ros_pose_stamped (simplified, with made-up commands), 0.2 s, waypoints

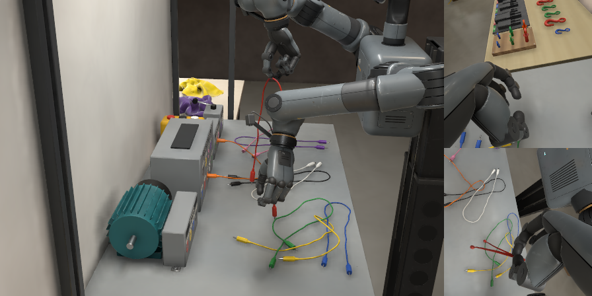R 396 233 435, 24 37 -90, -70 -57 -42, 0, tips 18 36 109, 24 49 110, 6 45 63, -14 43 56. L 410 471 201, 37 -6 -93, 29 -94 18, 9, tips 17 -28 107, 26 -64 109, 6 -44 75, -13 -40 66. Base. Camera 388 1640 847, 9 -91 -40, -99 -11 1
right_pose: {position: {x: 0.3959, y: 0.2326, z: 0.4347}, orientation: {x: -0.886, y: 0.405, z: -0.034, w: 0.224}}
right_gripper: {position: 0.0000}
right_thumb: {thumb_x: 0.0182, thumb_y: 0.0360, thumb_z: 0.1085}
right_index: {index_x: 0.0241, index_y: 0.0488, index_z: 0.1096}
right_middle: {middle_x: 0.0056, middle_y: 0.0454, middle_z: 0.0628}
right_ring: {ring_x: -0.0136, ring_y: 0.0433, ring_z: 0.0563}
left_pose: {position: {x: 0.4105, y: 0.4708, z: 0.2014}, orientation: {x: 0.969, y: 0.160, z: 0.180, w: 0.061}}
left_gripper: {position: 0.0094}
left_thumb: {thumb_x: 0.0174, thumb_y: -0.0282, thumb_z: 0.1073}
left_index: {index_x: 0.0255, index_y: -0.0645, index_z: 0.1091}
left_middle: {middle_x: 0.0056, middle_y: -0.0438, middle_z: 0.0750}
left_ring: {ring_x: -0.0131, ring_y: -0.0402, ring_z: 0.0663}
base: {forward: 0.0000, left: 0.0000, turn_left: 0.000}

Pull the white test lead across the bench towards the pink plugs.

right_pose: {position: {x: 0.3957, y: 0.2322, z: 0.4351}, orientation: {x: -0.886, y: 0.405, z: -0.038, w: 0.222}}
right_thumb: {thumb_x: 0.0192, thumb_y: 0.0483, thumb_z: 0.1015}
right_index: {index_x: 0.0230, index_y: 0.0376, index_z: 0.1005}
right_middle: {middle_x: 0.0056, middle_y: 0.0454, middle_z: 0.0623}
right_ring: {ring_x: -0.0136, ring_y: 0.0432, ring_z: 0.0564}
left_pose: {position: {x: 0.4108, y: 0.4702, z: 0.2017}, orientation: {x: 0.969, y: 0.160, z: 0.180, w: 0.061}}
left_gripper: {position: 0.0106}
left_thumb: {thumb_x: 0.0173, thumb_y: -0.0282, thumb_z: 0.1081}
left_index: {index_x: 0.0261, index_y: -0.0643, index_z: 0.1091}
left_middle: {middle_x: 0.0056, middle_y: -0.0442, middle_z: 0.0753}
left_ring: {ring_x: -0.0133, ring_y: -0.0408, ring_z: 0.0665}
base: {forward: 0.0001, left: 0.0000, turn_left: 0.000}
